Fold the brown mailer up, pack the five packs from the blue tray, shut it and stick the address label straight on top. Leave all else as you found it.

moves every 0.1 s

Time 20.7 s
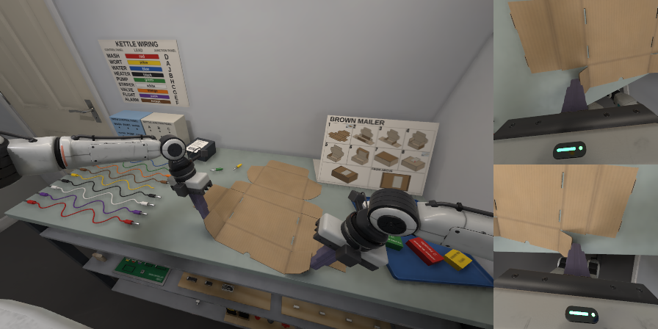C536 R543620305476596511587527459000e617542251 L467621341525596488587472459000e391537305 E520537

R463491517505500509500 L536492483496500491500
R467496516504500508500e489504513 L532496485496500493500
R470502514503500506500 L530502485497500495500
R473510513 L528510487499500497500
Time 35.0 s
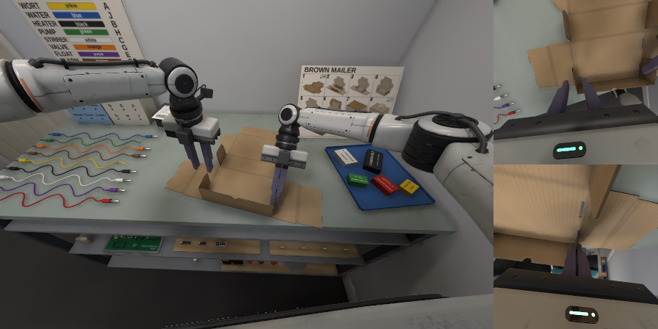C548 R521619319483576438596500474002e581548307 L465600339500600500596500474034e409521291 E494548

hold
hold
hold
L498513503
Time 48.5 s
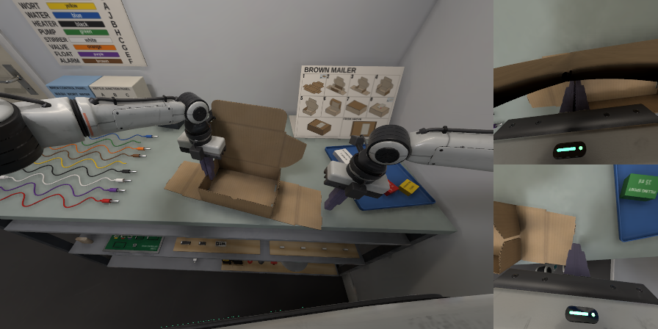C548 R564620317493600503596507472000e627530274 L466619346500600500596500473002e415532294 E494548

R505502497497500501500
hold
hold
R502508501 L499501500499500498500
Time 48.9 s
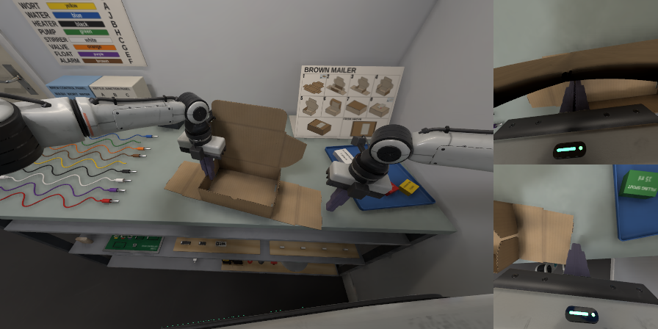C548 R565621317493600502596507472000e627531273 L467619346500600500596500473002e415532294 E494548

R504515501500499500500 L499500501498500495500
R500515501501499503500 L499500501498500494500
R495509503502500506500 L499501501498500495500
R490504504502500505500 L499501500
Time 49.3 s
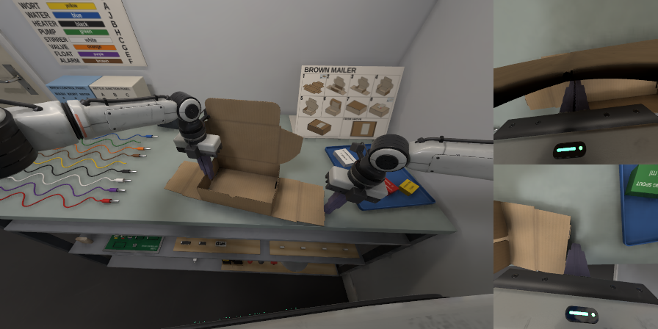C548 R564626317488599503595513473000e628533272 L466619346508600498596492473002e412534293 E494548

R486499504
R487490504501500502500 L500501500500500502500
R490481503501500504500 L501501499501500504500
R487473504502500507500e503492493 L504501498501500505500
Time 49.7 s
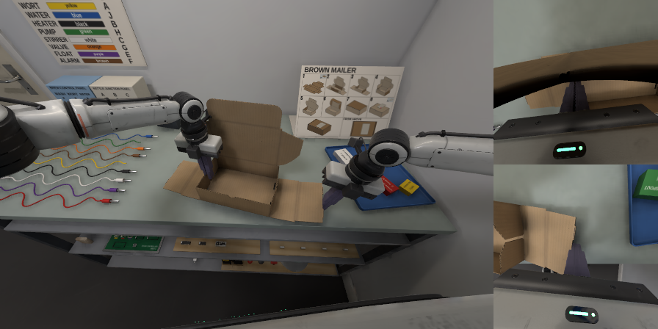C548 R559621319483598505595518473000e627532273 L466619346503600500596497473002e413533294 E494548

R482469505502500509500 L504501498501500504500
R476467507503500510500
R473468508503500511530
R475477508504500513500
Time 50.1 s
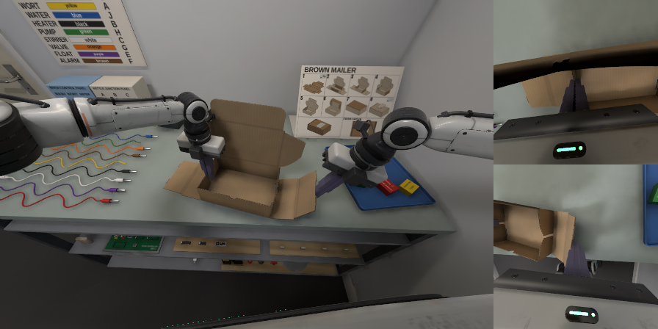C548 R549607322468594509591533474000e629529271 L466619346501600501596500473002e415533294 E494548

R478489506504500515540 L501501499
R479500505504500516540
R479506507504500516540 L501501499499501500500
R477509507504500514540
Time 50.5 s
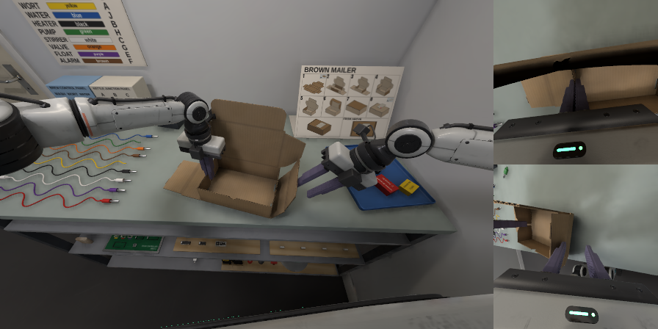C548 R539607324447584515581555477057e630532267 L466619346500600501596500473002e415532294 E494548

R476510507504500511524
R475508507502500506500
R476505507500500502492e489499522
R479502506499500499500e486494522
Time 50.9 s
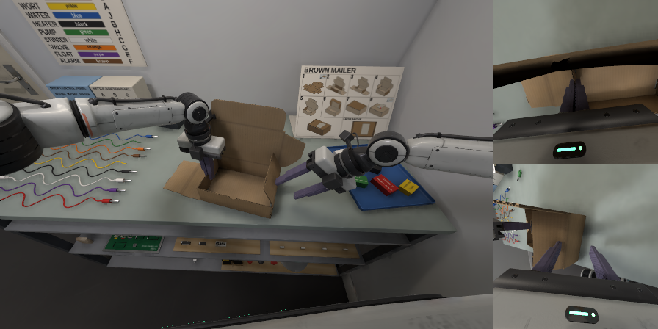C548 R529610327441579516576561478071e627534273 L466620346500600501596500473002e415533294 E494548

R482501506499500496487
R483500506499500493500
R483499506498500491481
R484502505496500487500
